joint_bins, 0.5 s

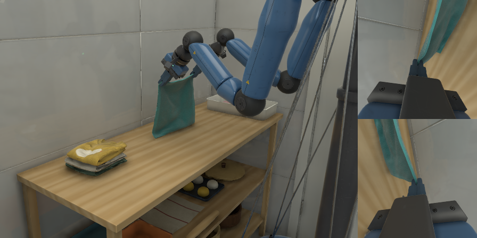R joints -15 9 119 -6 -89 -79, 574 -109 247, 63 5 -77, 77 1 63, 3. L joints -13 7 120 -6 -88 -79, 572 123 246, 64 -4 -76, -77 -1 -64, 3. Torso joints 724. Base. Camera -256 1173 526, 55 -78 -31, -81 -58 2

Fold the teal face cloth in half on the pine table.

123 103 137 128 132 134 0 123 103 136 127 132 135 1 128 128 128 128
